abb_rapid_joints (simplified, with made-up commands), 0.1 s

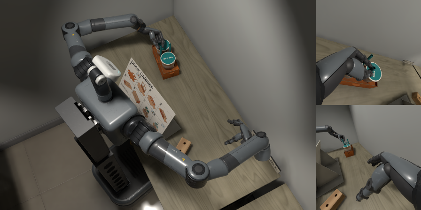R joints 26 96 -37 81 156 -78 -36, 451 -420 218, -41 59 -70, 83 56 -1, 96, tips 17 -13 122, 29 104 124, 6 107 125, -18 107 121. L joints 22 80 -30 105 129 -45 25, 536 231 187, -26 -86 -45, -94 13 30, 0, tips 16 -37 124, 25 -59 125, 6 -44 68, -13 -41 61. Torso joints 704. Base. Camera -148 -685 1792, 24 35 -90, 77 -64 -4
T_ROB_R: MoveAbsJ [25.6,95.8,-37.5,81.0,156.0,-78.3,-36.1], v10, fine, tool0;
T_ROB_R: g_MoveTo 96.0;
T_ROB_R: Set_thumb [16.8,-13.2,121.6];
T_ROB_R: Set_index [28.9,104.4,124.1];
T_ROB_R: Set_middle [5.6,106.7,124.6];
T_ROB_R: Set_ring [-18.0,107.3,120.9];
T_ROB_L: MoveAbsJ [21.6,80.1,-29.9,104.6,129.2,-44.6,24.6], v10, fine, tool0;
T_ROB_L: g_MoveTo 0.0;
T_ROB_L: Set_thumb [16.3,-36.7,124.1];
T_ROB_L: Set_index [24.6,-59.2,125.4];
T_ROB_L: Set_middle [5.6,-44.0,68.4];
T_ROB_L: Set_ring [-13.3,-41.4,60.9];
Set_torso [704.3];
Set_base [0.0,0.0,0.0];

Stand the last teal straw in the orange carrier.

T_ROB_R: Set_thumb [16.9,-13.3,121.6];
T_ROB_R: Set_index [29.2,105.9,123.1];
T_ROB_R: Set_middle [5.6,106.8,124.5];
T_ROB_R: Set_ring [-17.9,107.2,120.9];
T_ROB_L: MoveAbsJ [21.2,79.1,-30.2,103.9,128.5,-44.3,23.6], v60, fine, tool0;
T_ROB_L: Set_thumb [17.9,-41.7,122.9];
T_ROB_L: Set_index [24.6,-54.0,123.9];
T_ROB_L: Set_middle [5.6,-44.0,68.5];
T_ROB_L: Set_ring [-13.3,-41.3,61.0];
